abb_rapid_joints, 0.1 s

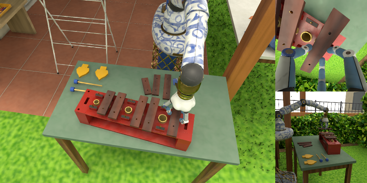R joints -10 57 -13 55 12 70 -83, 670 44 192, -1 0 -100, 14 99 0, 41, tips 0 -36 146, 20 15 144, -20 15 144. Torso joints 588. Base. Camera 1113 -63 901, -60 -9 -79, -15 99 0
MoveAbsJ [-9.8,56.7,-12.8,55.0,11.5,70.1,-83.3], vmax, fine, tool0;
g_MoveTo 41.2;
Set_thumb [0.0,-35.9,146.5];
Set_index [20.0,15.0,144.1];
Set_middle [-19.8,15.2,144.5];
Set_torso [588.3];
Set_base [0.0,0.0,0.0];

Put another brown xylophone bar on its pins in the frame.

MoveAbsJ [-9.7,57.0,-12.5,56.3,11.7,67.8,-83.9], vmax, fine, tool0;
g_MoveTo 26.6;
Set_thumb [0.0,-23.2,143.3];
Set_index [16.7,7.5,141.6];
Set_middle [-15.1,7.4,141.7];
Set_base [0.0,0.1,0.0];
